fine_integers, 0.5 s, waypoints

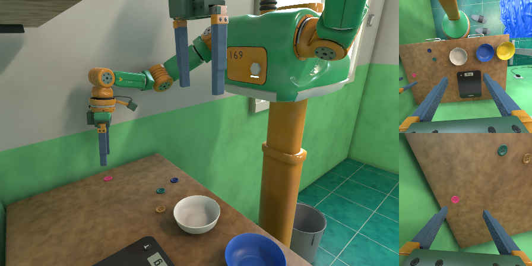R 460 -246 98, 15 4 -99, 35 93 9, 80. L 364 107 344, 0 0 -100, 0 100 0, 80. Camera 600 415 415, -55 -74 -38, -79 61 -3
46014,-24568,9826,5465,29439,1001,8000,36421,10700,34407,1,31415,7,8000

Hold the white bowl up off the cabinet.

44919,-26950,7705,5282,29680,-366,8000,36434,10754,34379,1,31417,9,8000
